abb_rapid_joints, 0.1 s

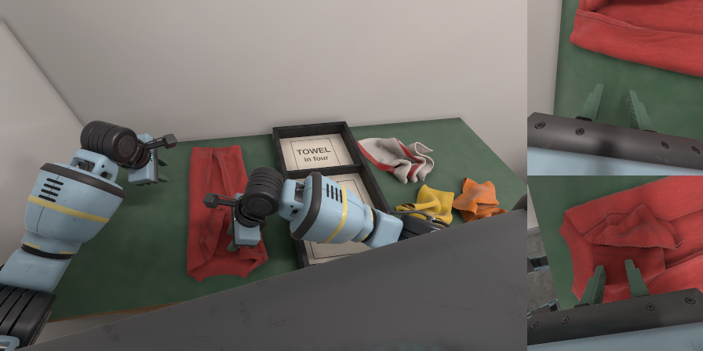R joints 49 21 -58 106 48 -84 -18, 385 -7 830, 4 37 -93, 99 -14 -1, 32. L joints 58 16 -36 82 34 -85 -64, 602 137 884, 36 -18 -92, -92 9 -38, 36. Torso joints 483. Base. Head -15 52. Camera 130 -19 1398, 59 -16 -79, -26 -97 0
T_ROB_R: MoveAbsJ [48.9,20.8,-58.1,106.2,47.8,-84.1,-18.3], vmax, fine, tool0;
T_ROB_R: g_MoveTo 31.6;
T_ROB_L: MoveAbsJ [57.8,15.8,-36.2,81.7,33.6,-84.9,-64.4], vmax, fine, tool0;
T_ROB_L: g_MoveTo 36.0;
Set_torso [483.2];
Set_base [0.0,0.0,0.0];
Set_head [-15.0,52.1];

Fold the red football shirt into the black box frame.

T_ROB_R: MoveAbsJ [48.8,20.7,-58.2,105.9,47.7,-83.7,-18.6], vmax, fine, tool0;
